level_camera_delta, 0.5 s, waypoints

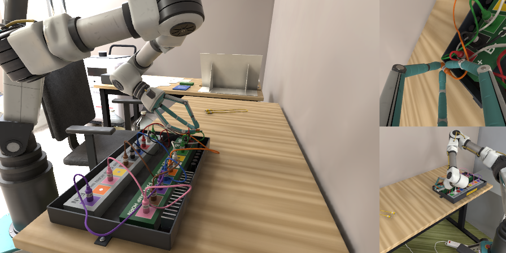R 22 279 710, 83 53 -20, -51 85 12, 11, tips 0 -11 199, 11 6 200, -10 5 199. Base. Camera 346, 1 36 93, 100 -2 0

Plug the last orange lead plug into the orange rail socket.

R500519500500500500499t500498500i495502498m504500498 B500500500
